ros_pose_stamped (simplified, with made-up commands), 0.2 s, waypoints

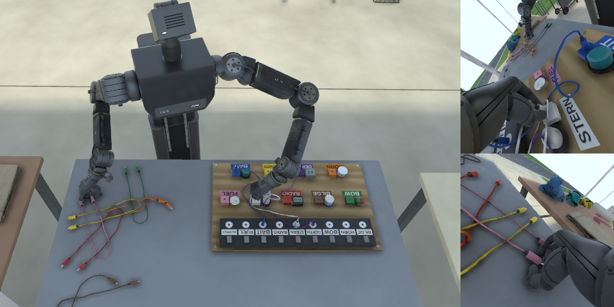R 191 -414 -3, 18 3 -98, 19 -98 0, 12, tips 15 22 90, 14 57 91, 6 37 62, -8 34 55, -18 33 50. L 407 223 56, 6 -7 -100, 11 99 -6, 2, tips 13 -29 104, 13 -49 105, 6 -38 52, -9 -36 47, -18 -35 43. Base. Camera 1162 -169 1436, -57 21 -79, 31 95 3
right_pose: {position: {x: 0.1914, y: -0.4141, z: -0.0028}, orientation: {x: -0.991, y: -0.095, z: -0.092, w: 0.007}}
right_gripper: {position: 0.0123}
right_thumb: {thumb_x: 0.0147, thumb_y: 0.0219, thumb_z: 0.0903}
right_index: {index_x: 0.0143, index_y: 0.0570, index_z: 0.0914}
right_middle: {middle_x: 0.0056, middle_y: 0.0366, middle_z: 0.0622}
right_ring: {ring_x: -0.0080, ring_y: 0.0341, ring_z: 0.0554}
right_little: {little_x: -0.0179, little_y: 0.0330, little_z: 0.0500}
left_pose: {position: {x: 0.4075, y: 0.2227, z: 0.0561}, orientation: {x: 0.054, y: 0.998, z: -0.031, w: 0.032}}
left_gripper: {position: 0.0021}
left_thumb: {thumb_x: 0.0126, thumb_y: -0.0286, thumb_z: 0.1044}
left_index: {index_x: 0.0133, index_y: -0.0486, index_z: 0.1051}
left_middle: {middle_x: 0.0056, middle_y: -0.0380, middle_z: 0.0524}
left_ring: {ring_x: -0.0086, ring_y: -0.0356, ring_z: 0.0471}
left_little: {little_x: -0.0181, little_y: -0.0347, little_z: 0.0431}
base: {forward: 0.0000, left: 0.0000, turn_left: 0.000}

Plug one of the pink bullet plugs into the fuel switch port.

right_pose: {position: {x: 0.1913, y: -0.4141, z: -0.0044}, orientation: {x: -0.991, y: -0.095, z: -0.092, w: 0.008}}
right_gripper: {position: 0.0140}
right_thumb: {thumb_x: 0.0127, thumb_y: 0.0199, thumb_z: 0.0913}
right_index: {index_x: 0.0142, index_y: 0.0567, index_z: 0.0914}
right_ring: {ring_x: -0.0080, ring_y: 0.0342, ring_z: 0.0550}
right_little: {little_x: -0.0178, little_y: 0.0331, little_z: 0.0494}
left_pose: {position: {x: 0.4074, y: 0.2214, z: 0.0507}, orientation: {x: 0.054, y: 0.998, z: -0.032, w: 0.031}}
left_gripper: {position: 0.0000}
left_thumb: {thumb_x: 0.0137, thumb_y: -0.0410, thumb_z: 0.1005}
left_index: {index_x: 0.0150, index_y: -0.0366, index_z: 0.1007}
left_middle: {middle_x: 0.0055, middle_y: -0.0379, middle_z: 0.0524}
left_ring: {ring_x: -0.0088, ring_y: -0.0354, ring_z: 0.0473}
left_little: {little_x: -0.0176, little_y: -0.0340, little_z: 0.0440}
